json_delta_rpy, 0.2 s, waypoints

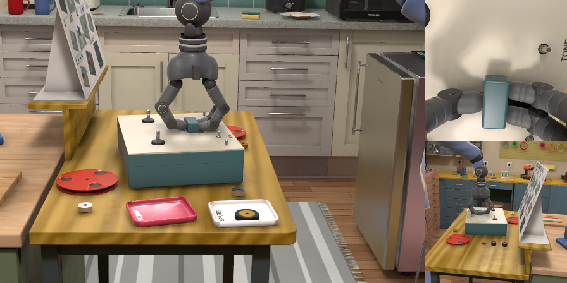R 677 -32 82, 0 0 -100, -92 -38 0, 21, tips 0 -24 158, 15 20 160, -15 20 160. Base. Camera 355 1443 512, 18 -94 -29, -98 -19 2

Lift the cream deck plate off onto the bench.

{"arm": {"position": {"x": 0.1, "y": 0.1, "z": 0.3}, "grip": 0.03, "thumb": {"thumb_x": 0.0, "thumb_y": 14.6, "thumb_z": -7.3}, "index": {"index_x": 0.0, "index_y": -12.5, "index_z": -5.5}, "middle": {"middle_x": 0.0, "middle_y": -12.8, "middle_z": -5.4}}}
